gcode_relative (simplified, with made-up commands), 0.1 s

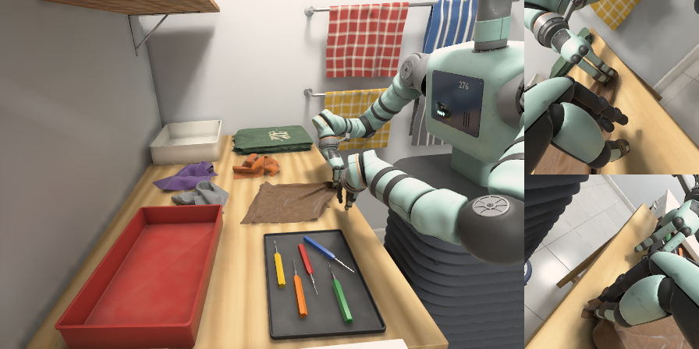R 348 -138 804, 0 5 -100, -2 100 5, 0, tips 12 34 105, 18 41 105, 4 40 105. L 361 4 817, 0 -16 -99, -2 99 -16, 16, tips 9 -24 103, 21 -50 108, 2 -55 106. Base. Camera 619 715 1258, -4 -90 -43, -100 6 -5

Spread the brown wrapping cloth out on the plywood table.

T1 G91 G1 X0.2 Y-0.5 Z-0.1
T2 G91 G1 X3.5 Y-4.4 Z4.1 A-1.9 B-0.1 C0.0 S30.6
T2 M100 (thumb) 0.8 0.1 0.9
